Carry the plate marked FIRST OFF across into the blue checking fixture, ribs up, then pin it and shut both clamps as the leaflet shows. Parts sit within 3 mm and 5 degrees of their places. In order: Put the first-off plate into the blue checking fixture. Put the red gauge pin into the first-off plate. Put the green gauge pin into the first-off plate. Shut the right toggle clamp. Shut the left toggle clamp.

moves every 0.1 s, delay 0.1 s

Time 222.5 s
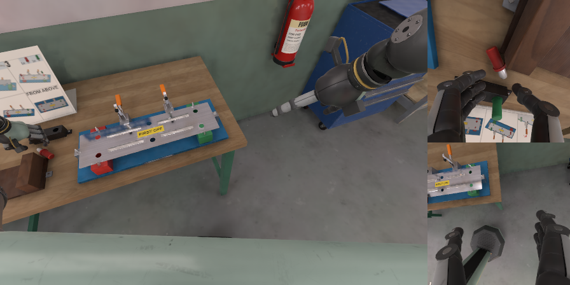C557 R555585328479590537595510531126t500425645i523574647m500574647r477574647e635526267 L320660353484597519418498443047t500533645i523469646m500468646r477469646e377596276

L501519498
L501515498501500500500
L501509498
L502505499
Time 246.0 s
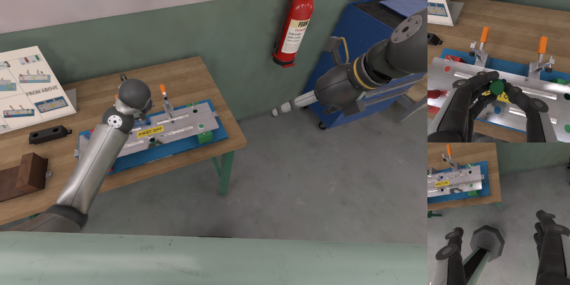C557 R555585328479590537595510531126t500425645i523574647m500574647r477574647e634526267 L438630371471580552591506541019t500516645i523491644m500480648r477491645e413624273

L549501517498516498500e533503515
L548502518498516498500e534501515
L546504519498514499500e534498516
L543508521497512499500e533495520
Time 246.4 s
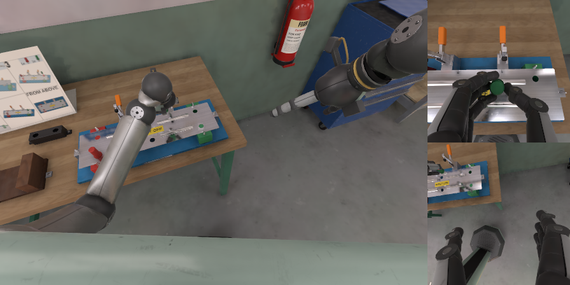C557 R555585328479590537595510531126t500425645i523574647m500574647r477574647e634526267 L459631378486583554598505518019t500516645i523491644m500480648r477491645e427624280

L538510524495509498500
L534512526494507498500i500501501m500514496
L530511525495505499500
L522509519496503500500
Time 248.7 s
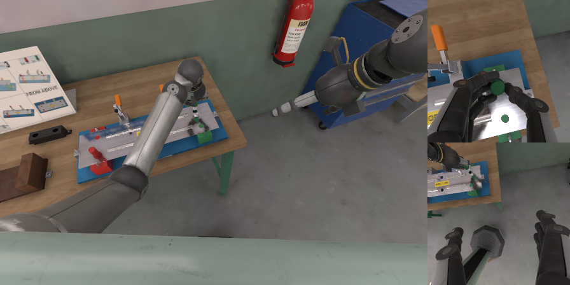C557 R555585328479590537595510531126t500425645i523574647m500574647r477574647e634526267 L482641393496589545600503503019t500517645i523492644m500481648r477491645e444618292

L498510498
L499510498
L499510499
L499511499
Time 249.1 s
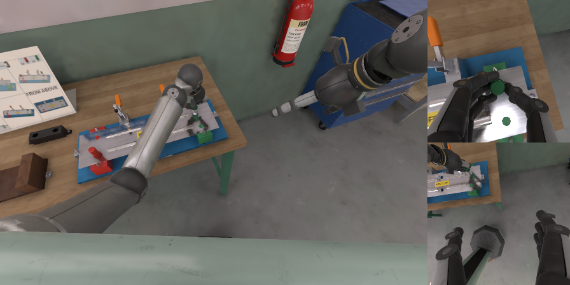C557 R555585328479590537595510531126t500425645i523574647m500574647r477574647e634526267 L482645393496589545600503502019t500517645i523492644m500481648r477491645e443618290

L499510499t500493498i500500501
L499507499
L499504499
L499502499
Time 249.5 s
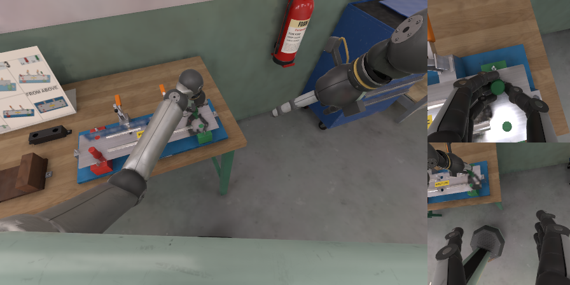C557 R555585328479590537595510531126t500425645i523574647m500574647r477574647e634526267 L482650393496589545600503503019t500517645i523492645m500481648r477491645e442619290

Lt500494498i500499500m500511496r500499500
L498501499m500511497
hold
Lm500510497
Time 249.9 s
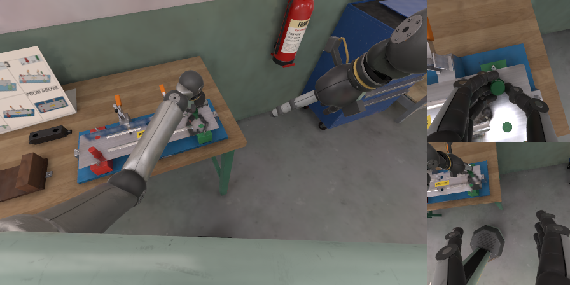C557 R555585328479590537595510531126t500425645i523574647m500574647r477574647e634526268 L482650393496589545600503503019t500518645i523491645m500481648r477490645e442619290

Lt500495498m500508498
Lt500498499m500503499
L499500500t500501500m500499500
Li500499500r500499500
L499499499t500501500m500499500
Lt500501500i500498500m500499500r500498500
L499497499t500503500i500496500m500497500r500496500
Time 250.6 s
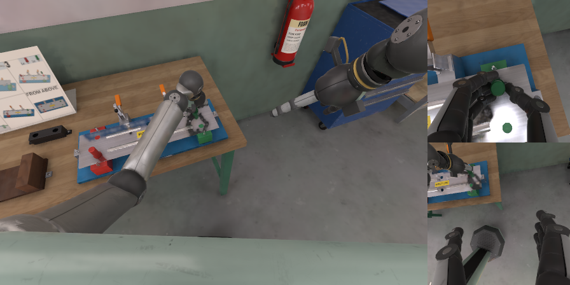C557 R555585328479590537595510531126t500425645i523574647m500574647r477574647e634526267 L482650393496589545600503503023t500519645i523490645m500479648r477490645e442619290

L499491499t500507500i500490501m500494500r500491501
L499481499t500510499i500486501m500492499r500487501
L499469499t500510500i500485501m500492499r500486501
L496461501501499500500t500506500m500495499r500490501
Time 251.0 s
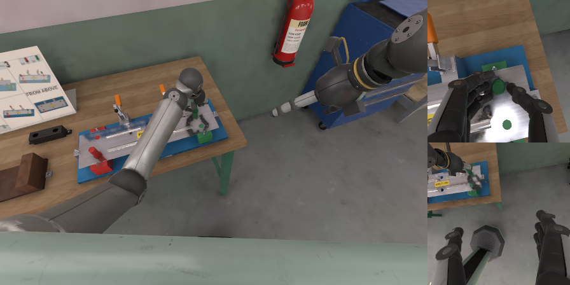C557 R555585328479590537595510531126t500425645i523574647m500574647r477574647e634526267 L482645393496589545600503503036t500526645i523479646m500473647r477479646e443618291

L485462507504494500500m500499499
L474470513506488500500m500501500r500497500
L467478517508485501500
L465484519509485501500r500499500
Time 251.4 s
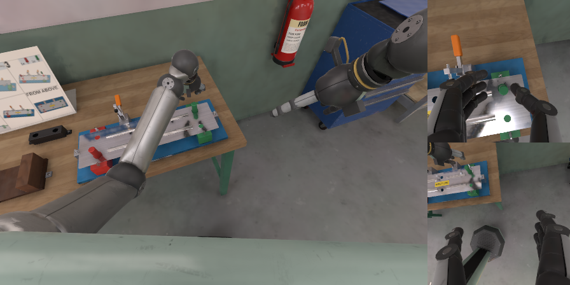C557 R554585328479590537595510531126t500425645i523574647m500574647r477574647e634526267 L472629399489585551598503517042t500530645i523471647m500471647r477472646e438614296

L461488523508485501500
L458490526506487500500
L457495529501492499500
L458503530495497497500
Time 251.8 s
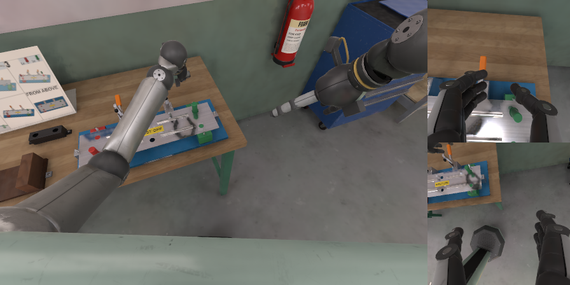C557 R555585328479590537595510531126t500425645i523574647m500574647r477574647e634526267 L455626411479582554594501535042t500530645i523471647m500471647r477471647e431608302

L464514527492501496500
L472522522491503496500e506478518
L484523512494503497500
L495518503497502498500
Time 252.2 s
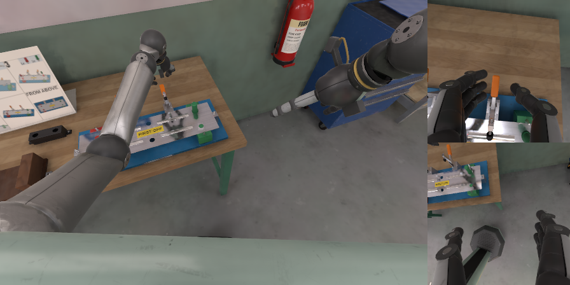C557 R555585327479590537595510531126t500425645i523574647m500574647r477574647e634526267 L444633420484588544594500534042t500530645i523471647m500471647r477471647e434600308

L500510498
L500503498500500500500
hold
hold
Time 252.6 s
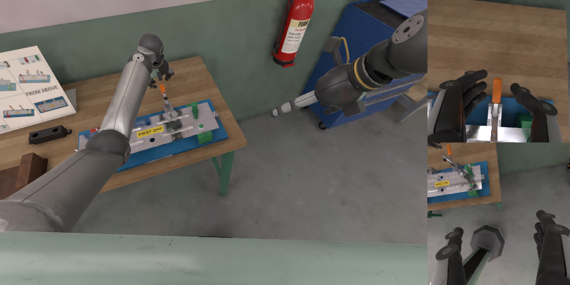C557 R555585327479590537595510531126t500425645i523574647m500574647r477574647e634526267 L443637421485589543595500533042t500530645i523471647m500471647r477471647e434600308

hold
L499504498t500496500i500504500m500504500r500503500
L499509498499500500500t500493500i500507500m500507500r500507500
L499517499t500490500i500510500m500510500r500510500
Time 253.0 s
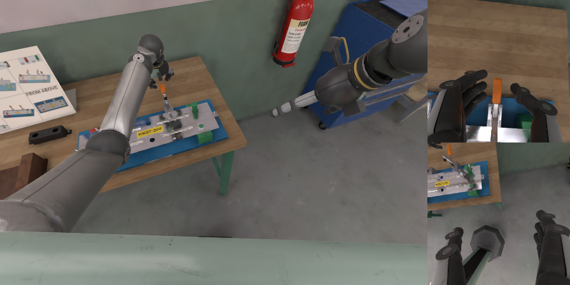C557 R555585327479590537595510531126t500425645i523574647m500574647r477574647e634526267 L443639420485589542595500533036t500528645i523474647m500474647r477474647e434600308

L500521500499500499500t500488500i500511500m500511500r500511500
L500520498t500491500
L499512498t500494498i500503499m500504499r500503499
L499506499t500489495i500505498m500506497r500506498
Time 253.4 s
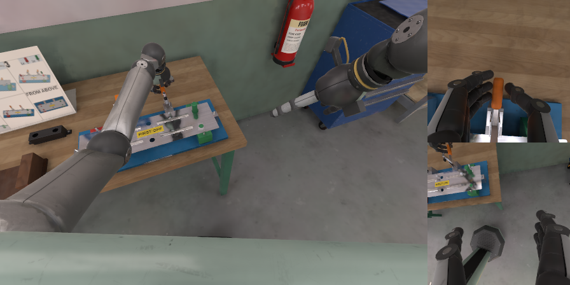C557 R555585327479590537595510531126t500425645i523574647m500574647r477574647e634526267 L443646421486590541595500533018t500518645i523484647m500482647r477482647e435601308

Lt500483491i500508496m500510496r500509496
Lt500482492i500508497r500510497
L499499498t500482492i500508497m500511496r500511496
L500493496503500501500i500507498
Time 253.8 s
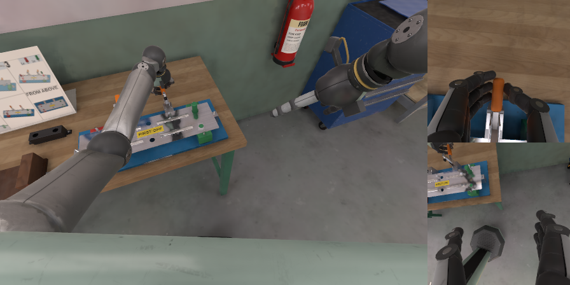C557 R555585327479590537595510531126t500425645i523574647m500574647r477574647e634526267 L443647421486590541595500533015t500516643i523486645m500483646r477483646e435601308

L501486494506500502500
L502478489509499503500
L504472484511499504500
L506473480511500504500
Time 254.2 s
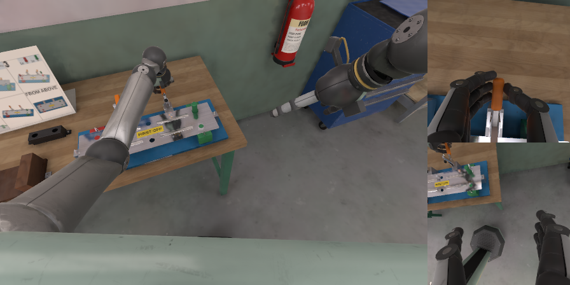C558 R555585327479590537595510531126t500425645i523574647m500574647r477574647e634526266 L444641418482585550594500533015t500516644i523489645m500483646r477483646e430608301

L507477477511500504500i500501500m500512496r500512496
L507481476512500504500
L508485475512499504500i500498501
L508489474511499503500
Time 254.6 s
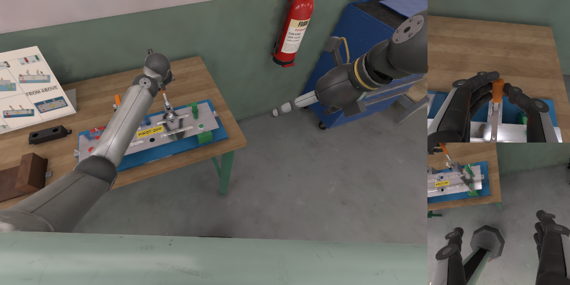C557 R555585327479590537595510531126t500425645i523574647m500574647r477574647e634526267 L447632410478573564595501532015t500515644i523492643m500483646r477483646e418613293

L508492475509500503500
L506496479507500502500m500514495r500511496
L504498485505500501500
L501500492503500500500
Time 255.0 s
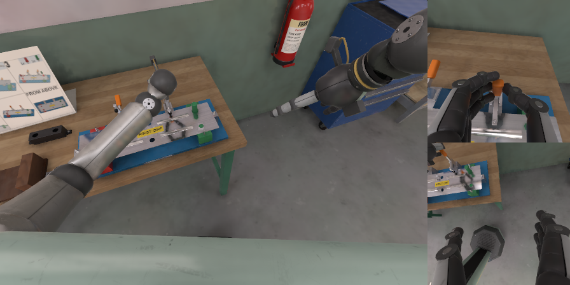C557 R555585328479590537595510531126t500425645i523574647m500574647r477574647e634526267 L450630401475563573595500533015t500515644i523492643m500483647r477487645e406610291

hold
Lt500483492m500516494r500503499
hold
Lt500487495i500499502m500513496
L499499498t500495498i500500501m500504498
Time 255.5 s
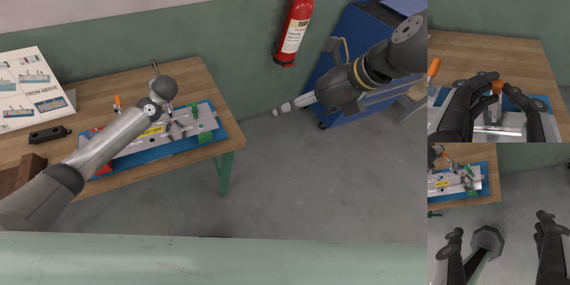C557 R555585327479590537595510531126t500425645i523574647m500574647r477574647e634526267 L451630400475562574595500533015t500514644i523492643m500482647r477495642e405609291

Lt500501500i500499500m500499500r500499500
L499499498
Li500498500m500499500r500498500
Lt500500499i500497500m500499500r500498500
